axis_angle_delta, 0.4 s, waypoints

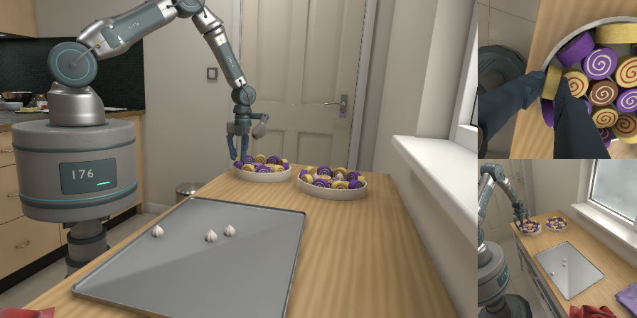R 118 558 52, 0 0 -100, 80 60 0, 19. Base. Camera 1081 -135 335, -79 56 -23, 57 82 3

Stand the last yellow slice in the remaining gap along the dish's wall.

position: 0.0 0.0 -0.5; rotation: 0.98 -0.19 0.07 0.1; gripper: 1.9
base: 0.0 0.0 0.0
